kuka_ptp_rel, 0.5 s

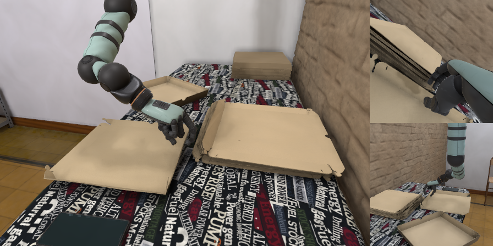R joints 88 0 64 -70 -36 -33, 237 -242 49, 23 1 -97, 97 4 23, 30, tips 14 29 123, 23 75 125, 5 74 124, -12 41 61, -27 38 55. Torso joints 428. Base. Camera 397 -755 392, -24 85 -48, 97 25 -3

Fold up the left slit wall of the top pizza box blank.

PTP_REL {A1 0.24, A2 -0.77, A3 3.73, A4 -2.31, A5 -1.14, A6 3.59}
GRIP(49.6)
SET_thumb({thumb_x 0.0, thumb_y -5.1, thumb_z -0.1})
SET_index({index_x 0.7, index_y 2.0, index_z 0.5})
SET_middle({middle_x 0.0, middle_y 2.1, middle_z 0.0})
SET_ring({ring_x 0.2, ring_y -1.2, ring_z 4.3})
SET_little({little_x -0.5, little_y 0.9, little_z 2.2})
